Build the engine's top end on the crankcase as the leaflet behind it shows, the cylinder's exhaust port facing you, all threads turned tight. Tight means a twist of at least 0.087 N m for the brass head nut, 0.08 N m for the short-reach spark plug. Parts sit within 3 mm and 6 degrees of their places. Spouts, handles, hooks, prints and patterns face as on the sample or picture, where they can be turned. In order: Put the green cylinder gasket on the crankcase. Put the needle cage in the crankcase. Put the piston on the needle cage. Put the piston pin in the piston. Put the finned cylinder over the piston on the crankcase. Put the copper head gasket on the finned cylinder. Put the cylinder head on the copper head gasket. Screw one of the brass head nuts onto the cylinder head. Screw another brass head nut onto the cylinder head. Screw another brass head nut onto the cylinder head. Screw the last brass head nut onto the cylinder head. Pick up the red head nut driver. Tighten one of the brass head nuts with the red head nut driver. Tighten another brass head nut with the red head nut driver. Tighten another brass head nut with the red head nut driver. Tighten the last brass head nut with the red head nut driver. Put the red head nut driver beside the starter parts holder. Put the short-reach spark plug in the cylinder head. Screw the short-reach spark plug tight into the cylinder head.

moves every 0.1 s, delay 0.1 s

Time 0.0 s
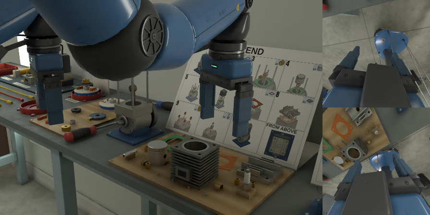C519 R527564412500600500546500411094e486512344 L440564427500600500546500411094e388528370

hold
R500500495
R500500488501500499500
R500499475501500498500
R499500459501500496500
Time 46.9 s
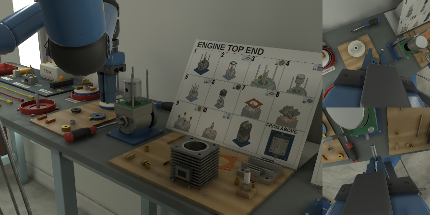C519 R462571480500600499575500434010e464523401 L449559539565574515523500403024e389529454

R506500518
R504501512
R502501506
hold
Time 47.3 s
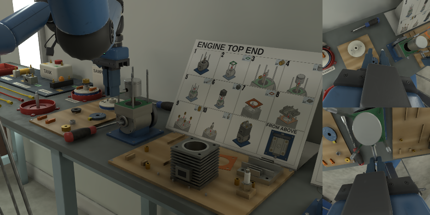C519 R464571488500600499575500434010e464518409 L449559539565574515523500403024e389529454

hold
R502499501
R503499503
R504499504
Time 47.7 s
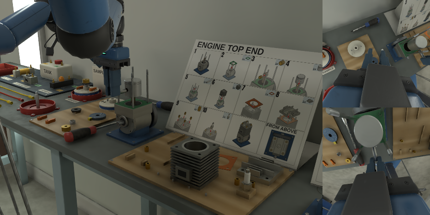C519 R464571489500600500575500434010e465518409 L449559539565574515523500403024e389529454

R503500504
hold
hold
hold
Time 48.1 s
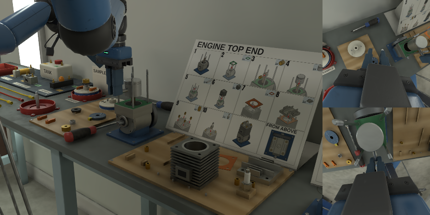C519 R465571490500600500575500434010e465517411 L449559539565574515523500403024e389529454

hold
R503499503
R506500506
R507499508
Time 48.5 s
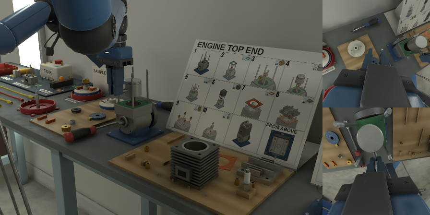C519 R466571491500600500575500434010e465517411 L449559539565574515523500403024e389529454

R508499508
R507499508
R506499507
hold
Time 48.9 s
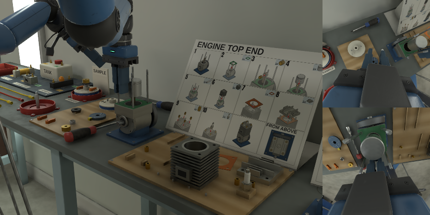C519 R469571494500600500575500434010e467514415 L449559539565574515523500403024e389529454

hold
R500500500
hold
hold
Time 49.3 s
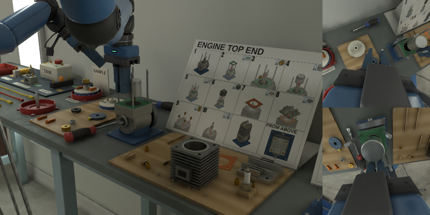C519 R470571495500600500575500434010e467514416 L449559539565574515523500403024e389529454

R500499500500500500510
R500499500500500500508
hold
hold
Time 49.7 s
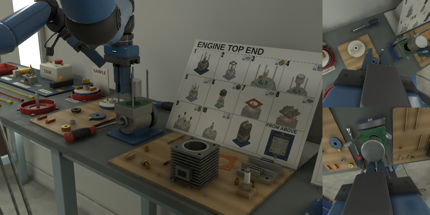C519 R470571495500600500575500434010e467514416 L449559539565574515523500403024e389529454

hold
hold
R497500497
R493500492
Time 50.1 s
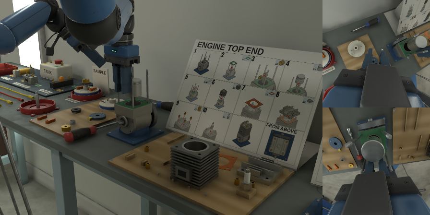C519 R470571495500600500575500434018e467514416 L449559539565574515523500403024e389529454

R491500490503497500500
R492500491507492499500
R493501495513485497500
R495503498519477494500
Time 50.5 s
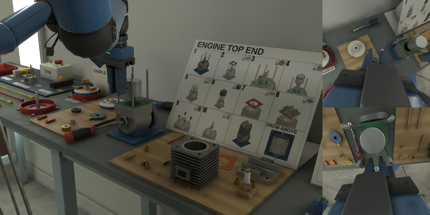C519 R466571492501600508580504441018e466518409 L449559539565574515523500403024e389529454

R497503500522473491500
R497502501523474489500
R497501501520478490500
R500501503514485492500
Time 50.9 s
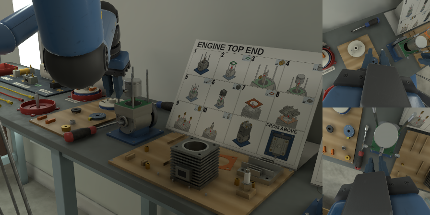C519 R465572492505591540597505477018e464527391 L449559539565574515523500403024e389529454

R503501506508492495500
R506501507
R507500507
R506500508500500500500
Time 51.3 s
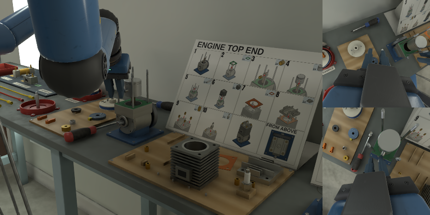C519 R466572494505586550599501488018e464529385 L449559539565574515523500403024e389529454

R505500505
hold
R500499500
hold
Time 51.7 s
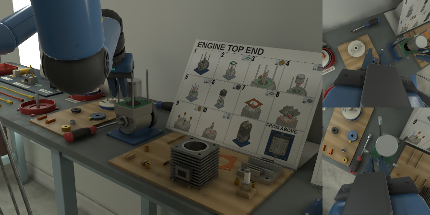C519 R468572496505586550599501489018e465528387 L449559539565574515523500403024e389529454

R500500500
R498499497
R493498492
R488496487
